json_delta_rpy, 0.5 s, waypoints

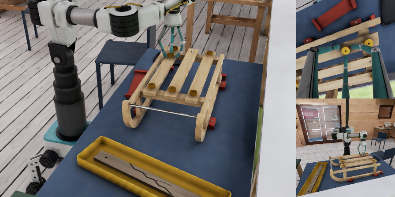R 538 40 189, 0 0 -100, 80 60 0, 44, tips 0 -28 200, 25 14 199, -24 14 200. Base. Camera 795 -1445 907, -20 82 -54, 97 24 1

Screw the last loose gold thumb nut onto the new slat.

{"arm": {"position": {"x": -0.3, "y": -0.2, "z": -1.3}, "grip": 0.13, "thumb": {"thumb_x": 0.0, "thumb_y": 8.9, "thumb_z": 0.0}, "index": {"index_x": -7.5, "index_y": -4.5, "index_z": 0.0}, "middle": {"middle_x": 7.5, "middle_y": -4.5, "middle_z": 0.0}}, "base": {"forward": 0.0, "left": 0.1, "turn_left": 0.0}}
